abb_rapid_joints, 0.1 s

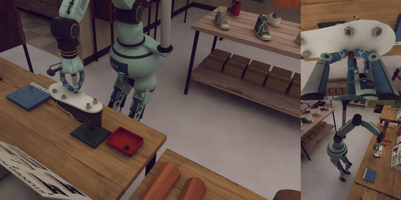R joints -20 29 93 -3 52 139, 489 178 973, 0 0 -100, -46 -89 0, 16, tips 0 -16 147, 14 8 147, -13 8 147. Torso joints 283. Base. Camera 945 901 1561, -64 -47 -61, -63 77 6
MoveAbsJ [-19.7,28.8,92.8,-3.1,51.7,139.0], vmax, fine, tool0;
g_MoveTo 15.8;
Set_thumb [0.0,-16.0,146.9];
Set_index [14.3,7.9,147.4];
Set_middle [-13.5,7.6,147.0];
Set_torso [282.7];
Set_base [0.0,0.0,0.0];

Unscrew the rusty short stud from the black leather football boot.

MoveAbsJ [-19.7,28.9,92.8,-3.3,51.7,140.0], vmax, fine, tool0;
g_MoveTo 0.1;
Set_thumb [0.0,-17.0,146.9];
Set_index [13.2,7.9,147.4];
Set_middle [-8.5,4.6,147.0];
Set_base [-0.2,-0.2,0.0];
